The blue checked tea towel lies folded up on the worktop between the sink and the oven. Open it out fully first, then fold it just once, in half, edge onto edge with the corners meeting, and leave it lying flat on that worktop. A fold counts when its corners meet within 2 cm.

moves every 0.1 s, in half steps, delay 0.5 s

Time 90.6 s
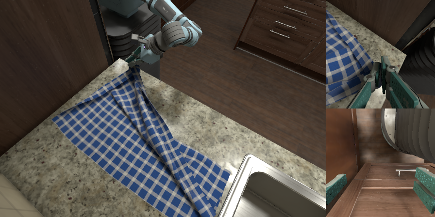C558 R359722505500600500582500443120e386677557 L467635392436571529512471595002e527622422

L477534540478516480500
L486522524486510488500
L495508511495504497500
hold
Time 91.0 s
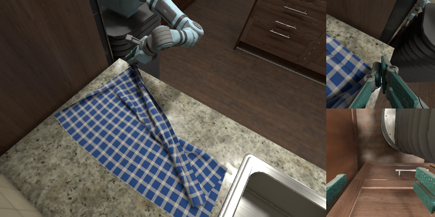C558 R359722505500600500582500443120e386677557 L463643403448579534523475594002e528624424

hold
hold
L500500500
hold
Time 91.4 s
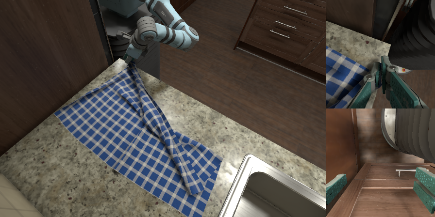C558 R359722505500600500582500443120e386677557 L460647408459587528529483594002e525629423

hold
L500506500
L499512502500500500527
L500510503
L500502503
L499498504
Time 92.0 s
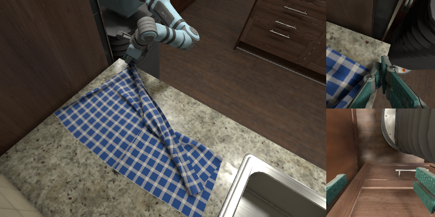C558 R359722505500600500582500443120e386677557 L460647408458586528529483594002e525629423

L499496504
L500492503
L499484502500502503500
L501456496504504515500
